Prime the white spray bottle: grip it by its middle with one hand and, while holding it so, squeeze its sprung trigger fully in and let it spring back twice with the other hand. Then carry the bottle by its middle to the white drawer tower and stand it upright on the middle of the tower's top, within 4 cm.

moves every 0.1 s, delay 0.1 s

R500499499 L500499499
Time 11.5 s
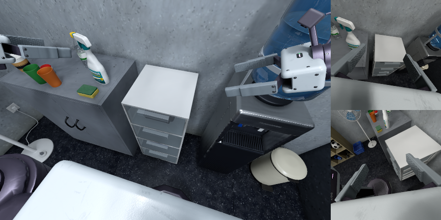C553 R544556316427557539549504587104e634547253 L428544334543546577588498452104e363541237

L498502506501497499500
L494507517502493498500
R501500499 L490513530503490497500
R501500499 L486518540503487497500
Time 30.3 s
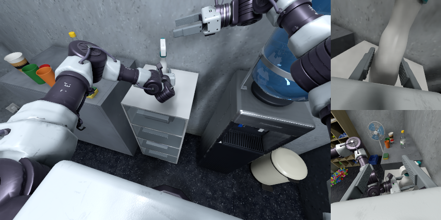C553 R508549378404526512512499599082e581536301 L498613408497519598600500503055e441557337

L501497497
L500497498
hold
hold
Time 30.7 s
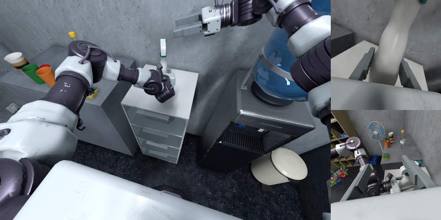C553 R508550378404526512512500599082e581536301 L498613407497519598600500503055e440557336

hold
L500498498
L500499498
hold
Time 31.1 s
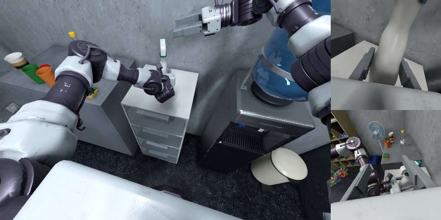C553 R508549378404526512512499599082e581536301 L498613407497519598600500503055e440557336

hold
R500499497 L500497498
hold
hold
hold
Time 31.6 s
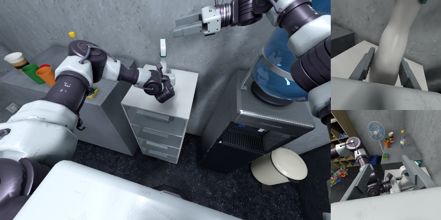C553 R508549378404526512512500599082e581536301 L498613407497519598600500503055e440557336

hold
hold
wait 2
L501497498500500500536
L501498498
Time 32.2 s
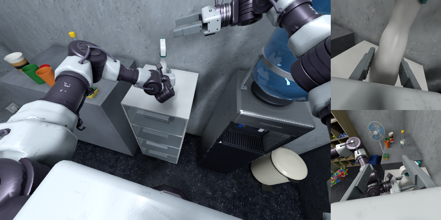C553 R508549378404526512512499599082e581536301 L498613407497519598600500503059e440557336

L500499498
hold
hold
hold
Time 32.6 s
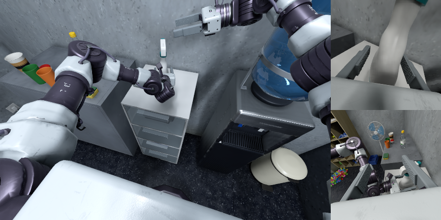C553 R508549378404526512512499599082e581536302 L498613407497519598600500503088e440557337

hold
L501499492
L501498481499500501500
L502497470
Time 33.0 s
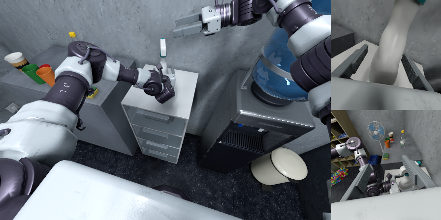C553 R508549378404526512512500599082e581536302 L498613403497520598600500503091e439559336

L501496462500501500500
L503495457500502500500
L503495455500503500500
L503495460500504500500
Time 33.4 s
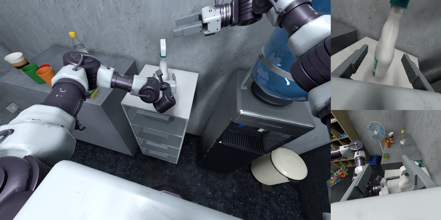C553 R508549378404526512512499599082e581536302 L499612387500521598600500500091e433566334

L503495467501504500500
L503496478
L502498490500501500500
hold
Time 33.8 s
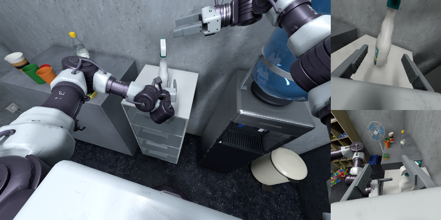C553 R508549378404526512512499599082e581536302 L500610378504520598600500496091e432567334

L500499499
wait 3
L500500499
hold
hold
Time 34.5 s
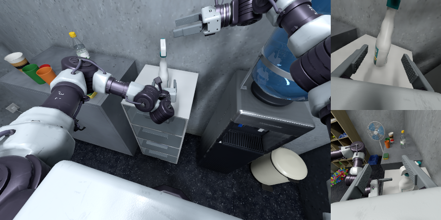C553 R508549378404526512512499599082e581536302 L499611378504520598600500496091e432567334

hold
hold
hold
hold
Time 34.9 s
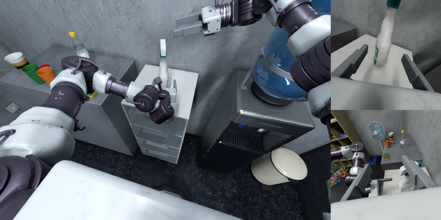C553 R508549378404526512512499599082e581536302 L499611378504520598600500496091e432567334

hold
hold
hold
hold
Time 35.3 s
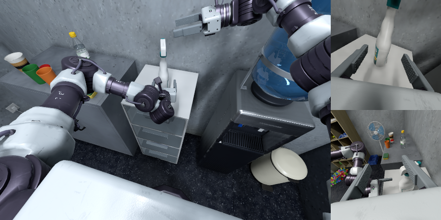C553 R508549378404526512512500599082e581536302 L499611378504520598600500496091e432567334

done
